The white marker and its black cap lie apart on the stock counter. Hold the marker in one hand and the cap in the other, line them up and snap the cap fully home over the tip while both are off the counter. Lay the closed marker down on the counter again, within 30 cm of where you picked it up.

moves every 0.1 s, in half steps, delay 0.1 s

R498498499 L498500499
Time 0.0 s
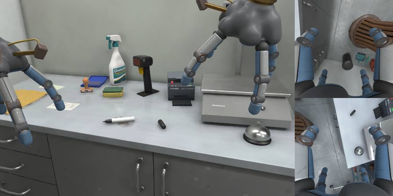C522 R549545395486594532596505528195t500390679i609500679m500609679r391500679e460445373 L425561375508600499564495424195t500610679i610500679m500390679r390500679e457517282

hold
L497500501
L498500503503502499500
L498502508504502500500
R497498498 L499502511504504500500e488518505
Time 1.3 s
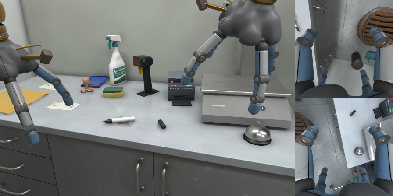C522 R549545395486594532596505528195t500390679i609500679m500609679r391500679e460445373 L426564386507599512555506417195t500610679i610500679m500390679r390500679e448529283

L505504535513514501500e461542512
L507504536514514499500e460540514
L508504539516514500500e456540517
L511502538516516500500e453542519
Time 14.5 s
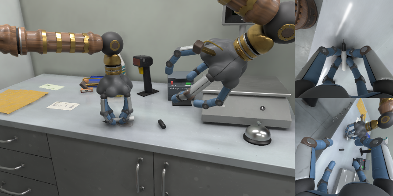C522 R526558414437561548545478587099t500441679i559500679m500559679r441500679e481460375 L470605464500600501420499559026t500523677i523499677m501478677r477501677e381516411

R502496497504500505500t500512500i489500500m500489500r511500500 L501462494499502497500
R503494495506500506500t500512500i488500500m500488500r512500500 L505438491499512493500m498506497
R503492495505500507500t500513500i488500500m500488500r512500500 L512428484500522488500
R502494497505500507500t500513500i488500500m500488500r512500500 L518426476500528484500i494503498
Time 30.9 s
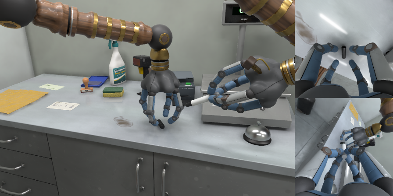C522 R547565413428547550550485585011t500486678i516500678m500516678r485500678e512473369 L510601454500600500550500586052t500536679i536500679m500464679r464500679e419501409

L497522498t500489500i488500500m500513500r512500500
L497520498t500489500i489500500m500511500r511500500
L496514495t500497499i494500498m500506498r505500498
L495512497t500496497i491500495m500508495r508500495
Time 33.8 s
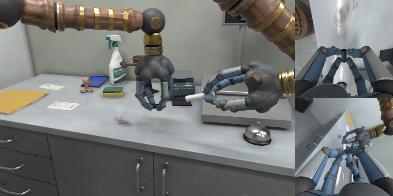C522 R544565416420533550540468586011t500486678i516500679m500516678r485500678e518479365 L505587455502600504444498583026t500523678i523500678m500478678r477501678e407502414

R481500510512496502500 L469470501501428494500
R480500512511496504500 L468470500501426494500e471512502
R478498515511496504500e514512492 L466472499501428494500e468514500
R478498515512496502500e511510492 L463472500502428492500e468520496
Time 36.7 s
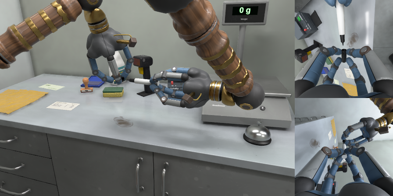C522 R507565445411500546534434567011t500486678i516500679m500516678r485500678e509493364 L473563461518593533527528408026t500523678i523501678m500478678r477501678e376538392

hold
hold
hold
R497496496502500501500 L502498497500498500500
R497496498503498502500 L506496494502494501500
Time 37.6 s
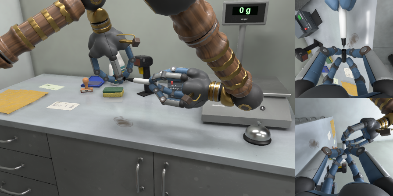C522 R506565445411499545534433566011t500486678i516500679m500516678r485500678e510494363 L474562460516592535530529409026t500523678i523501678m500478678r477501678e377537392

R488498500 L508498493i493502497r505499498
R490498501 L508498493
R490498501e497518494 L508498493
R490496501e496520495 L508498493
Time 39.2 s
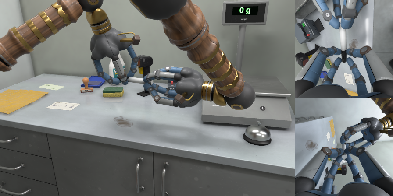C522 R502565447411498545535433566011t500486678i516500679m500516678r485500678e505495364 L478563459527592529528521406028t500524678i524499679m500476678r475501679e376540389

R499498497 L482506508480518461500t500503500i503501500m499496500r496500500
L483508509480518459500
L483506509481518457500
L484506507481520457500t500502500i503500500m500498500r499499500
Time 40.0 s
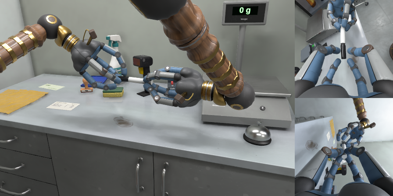C522 R501565448411498545535433566011t500486678i516500679m500516678r485500678e506496364 L472565462579561490501482402038t500529678i529500679m500471678r471500678e366546381

L490506506480518459500
L490508506480518459500
L493506505484518463500
L494504503485516469500
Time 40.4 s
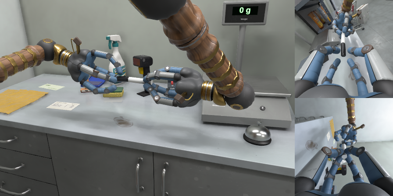C522 R501565448411498545535433566011t500486678i516500679m500516678r485500678e506496364 L470566463591530470479470407040t500530679i530500679m500470679r470500678e368542386

Rt501522486i468497478r531498478 L495504502486512472500
Rt501522486 L497504501487510474500
Rt501522486m501470479 L498500499492508482500
Rt501522485 L500496496497504494500
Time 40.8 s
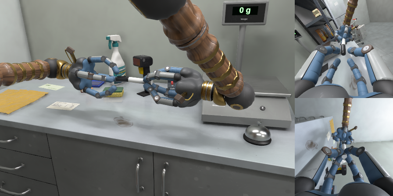C522 R501565448411498545535433566011t500485678i516500679m500516678r485500678e505495364 L469567464591505459463467413040t500530679i530500679m500470679r470500678e376533396

Rt501522486 L501496494498502499500
Rt501522486
Rt501522486 L500498496
Rt501522486
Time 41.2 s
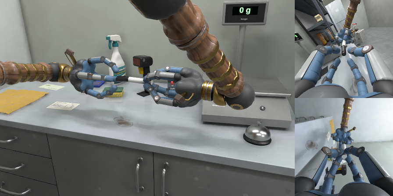C522 R501565447411498545535433566011t500485678i516500679m500516678r485500678e505495364 L469566464590500457459467415040t500530679i530500679m500470679r470500678e378530399

Rt501522486
Rt501522486
Rt501522486r531499478
Rt501522486 L499494493
Rt501522486
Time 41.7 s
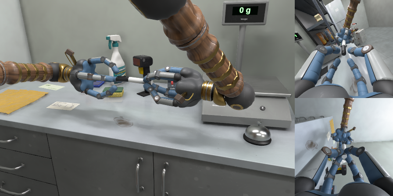C522 R501565448411498545535433566011t500485678i516500679m500516678r485500678e506496364 L469567465590500457460467415040t500530679i530500679m500470679r470500678e378530399

Rt501522486
Rt501522486
Rt501522486
Rt501522486 L501498494t500498500i498500500m500502500r501500500
Rt501522486 L504500493498504495500t500492500i493500500m500508500r507500500
Rt501522486m501470480 L507498492496506491500t500488500i488500500m500512500r511500500
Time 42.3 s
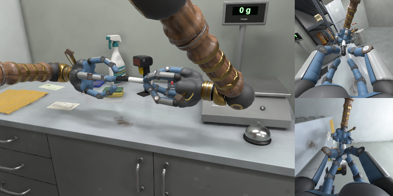C522 R501565448411498545535433566011t500485678i516500679m500516678r485500678e506496364 L469567464590500457459467415038t500529679i529500679m500471679r471500679e380529401

Rt501522485i468498477 L506494494497504494500t500488500i488500500m500512500r512500500
Rt501522485 Lt500494500i494500500m500506500r510500500
Rt501522485 Lt500496500i494500500m500506500r505500500
Rt501522486 Lt500496498i495500497m500506497r504500497
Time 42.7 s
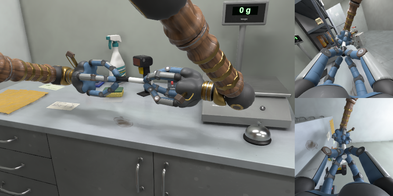C522 R502565448411498545535433566011t500485678i516500678m500516678r485500678e505496364 L470567464589495454455467417015t500517679i518500679m500482679r482500679e384524404

Rt502522485 Lt500491495i487500493m500513493r510500493
Rt502522485 L500494491t500495497i493500496m500507496r505500497
Rt502522485 L503494490i496500498m500504498
Rt502522485 L505496491t500497499i496500498m500504498r503500499
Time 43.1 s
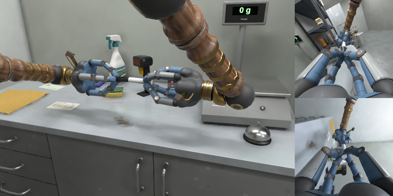C522 R501565448411498545535433566011t500485678i516500678m500516678r485500678e505495364 L469566464589495454455467417004t500512677i512500676m500489677r488500676e383525404

Rt502522486 L506496490t500502502i503500502m500498502r496500503
Rt502522486 L506494490t500501500i501500500m500499500r498500501
Rt502522486 L510494487t500496498i495500498m500506497r505500498
Rt502522486 L516492484t500494497i491500496m500509495r509500495
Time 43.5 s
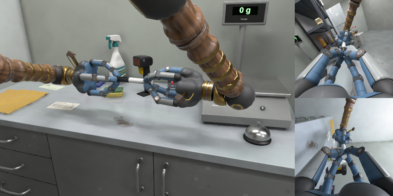C522 R502565447411499545535433566011t500485678i516500678m500516678r485500678e506495364 L471566464589495454456467417007t500513678i513500677m500487678r486500678e383525403

Rt502522486 L513492485t500496499i495500498m500506498r505500498
Rt502522486 Lt500497498i495500497m500506497
Rt502522486 Lt500496498i494500497m500507497r506500497
Rt502522486 Lt500495497i492500496m500508496r507500496
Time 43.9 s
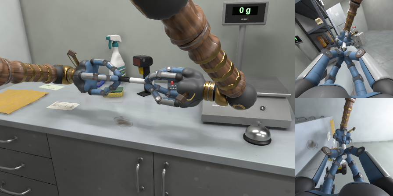C522 R503565447411499545535433566011t500485678i516500678m500516678r485500678e506496364 L472566463589495455456467417004t500512678i512500677m500489677r488500677e383527401

Rt502522486
R490496501t502522486 L511496488i494500497m500507496r506500497
R487496502t502522486 L512496486t500497499m500506497
R485496503t502522486i468498478 L515496485
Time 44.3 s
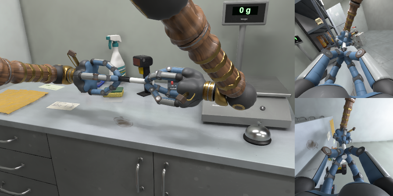C522 R503565447411499545535433566011t500486678i516500678m500516678r485500678e506496364 L472566463589495455456467417002t500511677i511500677m500489677r488500677e383527402

R482496504t502522486 L516498484i495500498r505500498
Ri468500478m500469478r531500478 L518498485m500505497r504500498
Lt500498499i496500498m500504498
Lt500499499i497500498r503500498
Li498500499m500503499r502500499
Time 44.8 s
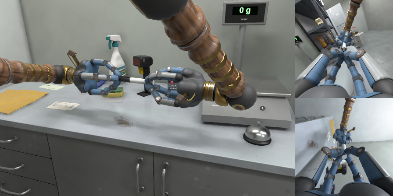C522 R503565447411499546535433566011t500486678i516500678m500516678r485500678e506496364 L472566463589495455456467417002t500511677i511500677m500489677r488500677e383527402

L516498484499502502500i497500499m500504498r503500499
R481496505503498499500 L516498484487502507500t500496498i494500497m500507496r506500497
R482496504505498498500 L516496484477502512500t500495498i492500496m500509495r508500496
L516496484481502510500
R482494504503500499500 L518498485493502505500
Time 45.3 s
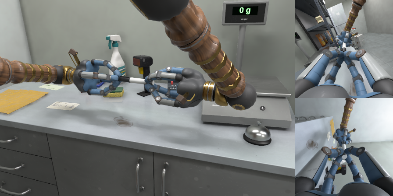C522 R502565447411498545534432565011t500486678i515501678m499516678r485499678e506496363 L472565463589495455457457420002t500511677i512500677m500489677r488500676e383527402

L518498485
Li493500496m500507496r506500496
L516498484499502502500t500497499i494500497m500506497r505500497
R482496504503498499500 L516498484486502508500
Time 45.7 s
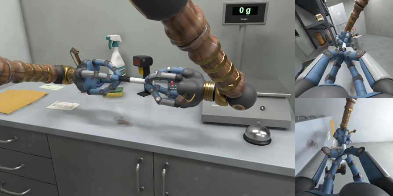C522 R503565447411499545534431564011t500486678i515501678m499516678r485499678e506496363 L472565463589495454457454422001t500510677i511500676m500489677r488500676e383527402

R482496504506498497500 L516498484474502513500t500498499r505500498
L516498484481502510500
Li495500498m500506497
L517496486t500499500i496500499m500505498r504500499
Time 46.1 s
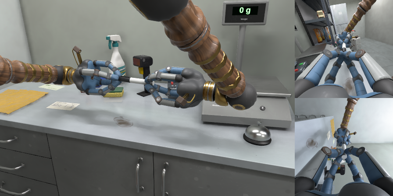C522 R502565447411499545532429563011t500486678i515501678m499516678r485499678e506496363 L472566463589494454460442429002t500510677i512500676m500489677r488500676e383527402

L517496486501500503500
Li496500498
Li496500498r503500498
L516498484499502502500t500500501i498500499m500502498r501500499
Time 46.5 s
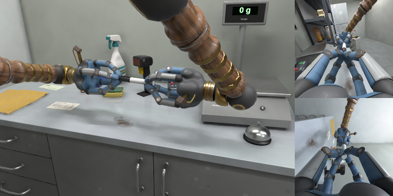C522 R502565447411499545533429563011t500486678i515501678m499516678r485499678e506496363 L472566463589495455461441429002t500510677i512500677m500489678r489500677e383527402

R484494505503500499500 L516498484487502507500i499500500m500502499
R484494505505500498500 L518498485474502513500m500501499r501500500
L515498485480502512500t500502500i499501500r501501500
L515496485t500502501i499501500m500502500r500501500
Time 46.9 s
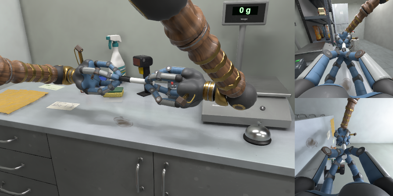C522 R503565447411499545532428562011t500486678i515501678m499516678r485499678e506496363 L472566463589494454463433436002t500509677i512499677m500488678r487499677e383527402

Lt500502501i500501500m500501500
Lt500499500i497500499m500504498r503501499
Li496500499m500505497r504501498
R487496502 L511498488501500503500e504488509
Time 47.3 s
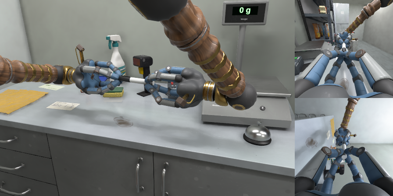C522 R503565447411499545532428561011t500486678i515501678m499516678r485499678e506496363 L472565463589494454464430438003t500510677i512500677m500488678r487499677e383527402

R493496501 L506498490e501488510
R497494498 L502496492503500504500m500504498e503492506
R500496496 L499494493503500506500t500501500i497500499m500503499r502500499e499498506
L498492495503500506500i498500499m500502499e498496503
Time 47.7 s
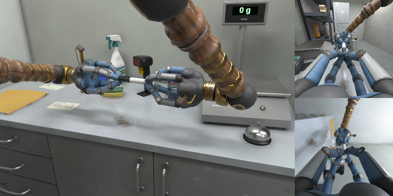C522 R503565447411499545532428561011t500486678i515501678m499516678r485499678e506496363 L472566463589496454465430438003t500511677i512500677m500488678r487500677e381527402

L499494493503500504500i499500500m500501499r501500500e503496504
R497496498 L504496493501500503500
R494496499 L508496491t500498500i497500499m500503499r503500499
R490496501 L510496490t500498500i497500498m500504498r504500498
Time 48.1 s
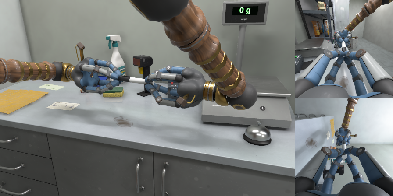C522 R503565447411499545532428561011t500486678i515501678m499516678r485499678e506496363 L471565463589500454467430437005t500512677i512500678m500488678r487500678e379529401

R486498504 L513496489
R482496504 L517496486t500501500i498501499m500503498r502500499
R479496504 L520496484i499502500m500503499r501501500
Lt500502501m500502499r500501500
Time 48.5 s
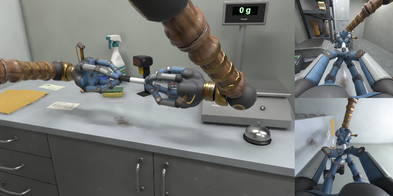C522 R503565447411499545532428561011t500486678i515501678m499516678r485499678e506496363 L472565463589500454467430437003t500510677i512498677m500487678r487499678e379529400

R478494506 Lt500500501i497502499m500504498r503501499
Lt500498500i495501498m500506497r505500498
hold
L520498484499500502500t500499500i497502499m500505498r503501498
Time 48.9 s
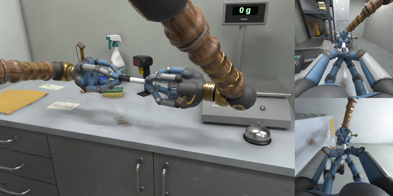C522 R503565447411499545532428561011t500486678i515501678m499516678r485499678e506496363 L472565463589499454467430437003t500510677i512498677m500488678r488499678e379529400

L520498484485500510500t500501500i498502499m500504498r502501498
R479494504 L518500485471500518500t500501501i499502500m500503499r501501499
L518500485478500515500m500502499r501501500
Lt500499500i496501498m500505497r504501498
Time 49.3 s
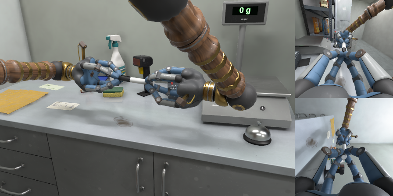C522 R503565447411499545532428561011t500486678i515501678m498516678r485499678e506496363 L472565463589500455473421445002t500510676i512499677m500488678r487499677e379530400

hold
R481494505 Lt500500501i496501499m500505498
L519498483499502502500
L519498483485502510500i496501498m500505497
L520500484471500518500i497501499m500504498r503501499
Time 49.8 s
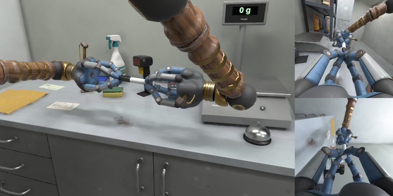C522 R503565447411499546532428561011t500486678i515501678m498516678r485499678e506496363 L472565463589501455475418448002t500509676i512499677m500488678r487499677e378530399

L518500485478500515500t500502501i498501499m500503498r501501499
Li499501500m500502499r500501500
Lt500503502i500501500
Li499501500
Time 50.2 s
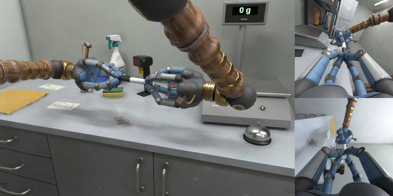C522 R502565447411499545532428561011t500486678i515501678m498516678r484499678e506496363 L472565463589502455482410461002t500509676i512499678m500487678r487499677e378530399

L520500484498502503500t500502501i498501499m500504498r502501499
L520500484485502510500
L519500483472500517500m500503499
R478494506 L519500483478500515500t500500501i496501498m500505497r504501498
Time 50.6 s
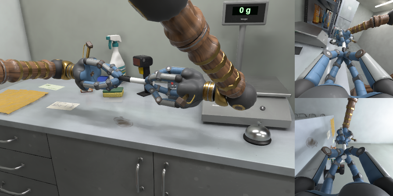C522 R503565447411499546532428561011t500486678i515501678m498516678r484499678e506496363 L472565463589502455486406468002t500509676i512499677m500487678r487499677e378530399

Lt500499500i494501497m500507496r506501497
Lr506501498
hold
L520500484497500501500t500499500i493501497m500508496r506501497
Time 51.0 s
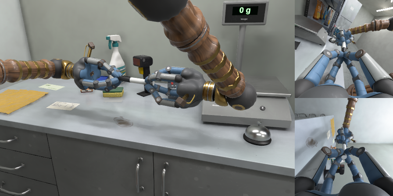C522 R503565447411499545532428561011t500486678i515501678m498516678r484499678e506496363 L472565463589503455491404475001t500509676i512499677m500488678r487499677e378531399

L519498483484500507500
L519498483471500516500
L519500483477500512500i494501498m500507497r505501498
Li495501498m500506497
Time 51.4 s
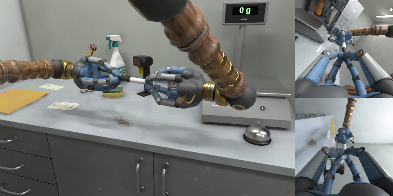C522 R503565447411499545532428561011t500486678i515501678m498516678r484499678e506496363 L472565463589502455497401489001t500509676i512499677m500488678r488499677e377531399

L520500484497502501500t500500501r504501498
Li496501499m500505498
Lt500501501i497501499m500504498r503501499
L519500483498502503500t500502501i499501499m500502499r501501500
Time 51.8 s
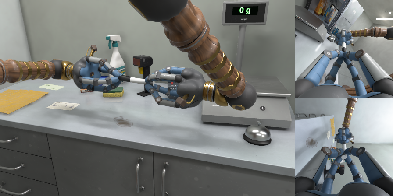C522 R503565447411499546532428561011t500486678i515501678m498516678r484499678e506496363 L472565463589502455497400491001t500509676i512499678m500488678r488499677e378530399

L519500483485502510500m500501499r500501500
L519500483471502516500t500503502i500501500m500501500
L519500483477500512500t500502502i498501500m500502499r501501500
L519500483492500507500t500500501i496501499m500505498r504501499
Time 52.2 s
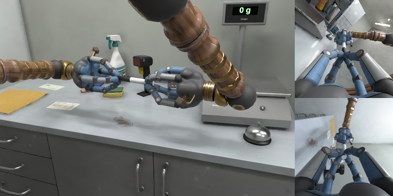C522 R502565447411499546532428561011t500486678i515501678m498516678r484499678e506496363 L472565463589502455504400505002t500509676i513499678m500487678r487499678e378530400

L519500483i495501498
Lt500502501i496501498m500504498r503501498
L520500484499502502500t500503502i498501499m500502499r501501499
L520500484486502508500e510488510
